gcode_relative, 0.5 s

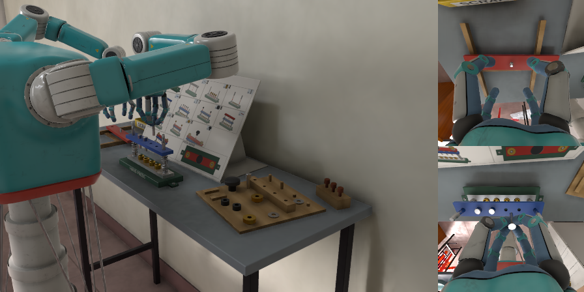R 355 -21 164, 0 0 -100, -71 -70 0, 9, tips 0 -10 123, 12 0 123, 0 12 123, -10 0 123. L 438 364 87, 0 0 -100, 63 -77 0, 70, tips 0 42 124, 42 0 123, 0 -42 123, -42 0 124. Base. Camera -266 -1102 506, 59 74 -32, 78 -62 -1

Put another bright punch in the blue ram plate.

T1 G91 G1 X-3.8 Y12.0 Z-6.6 A0.0 B0.0 C0.0 S0.0
T2 G91 G1 X0.0 Y0.0 Z0.0 A0.0 B0.0 C0.0 S70.3
